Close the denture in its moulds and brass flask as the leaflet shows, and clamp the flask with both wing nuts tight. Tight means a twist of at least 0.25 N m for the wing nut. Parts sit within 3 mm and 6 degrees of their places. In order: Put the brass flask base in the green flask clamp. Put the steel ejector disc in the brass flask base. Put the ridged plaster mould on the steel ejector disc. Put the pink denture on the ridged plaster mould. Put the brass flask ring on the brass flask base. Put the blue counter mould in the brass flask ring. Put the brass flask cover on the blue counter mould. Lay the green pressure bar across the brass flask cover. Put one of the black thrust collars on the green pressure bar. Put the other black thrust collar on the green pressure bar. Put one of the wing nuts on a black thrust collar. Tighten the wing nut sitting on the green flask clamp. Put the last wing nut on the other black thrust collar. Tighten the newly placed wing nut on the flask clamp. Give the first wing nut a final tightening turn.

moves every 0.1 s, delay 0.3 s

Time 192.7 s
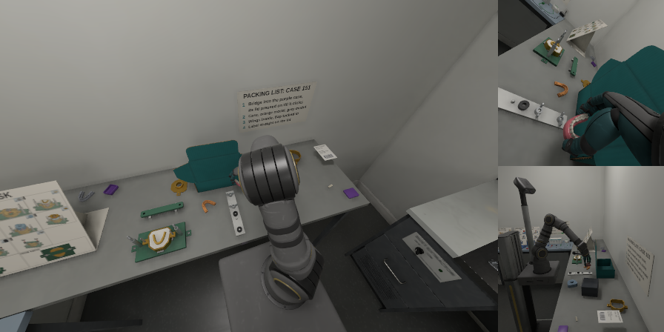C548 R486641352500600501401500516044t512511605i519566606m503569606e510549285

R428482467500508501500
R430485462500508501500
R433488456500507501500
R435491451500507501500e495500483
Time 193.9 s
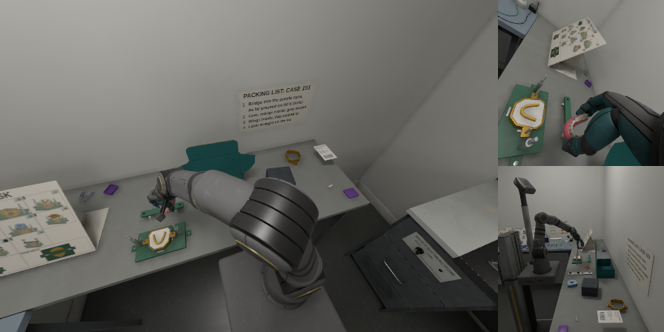C548 R422631313500600500408500539044t512511605i519566606m503569606e503549265

R490557489
R497546496
R500528499
hold
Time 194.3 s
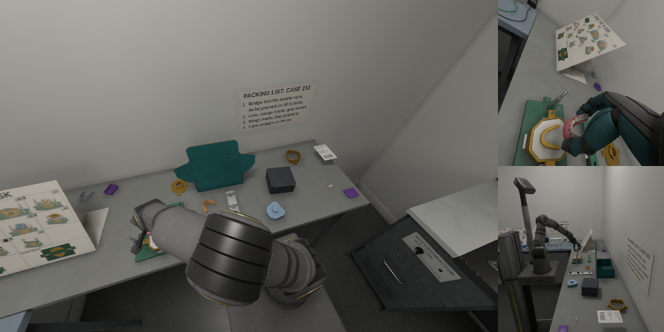C548 R411648302500600501410500543044t513510605i518566605m503568605e491556262

Rt500512499
hold
hold
hold
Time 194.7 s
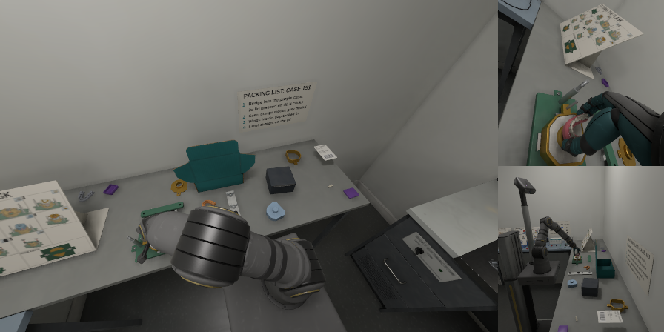C548 R411658301500600501410500544044t513510605i518566605m503568605e488558266

hold
R501500501
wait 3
Rt499511499
R501500502498500501500
R502501502497501501500
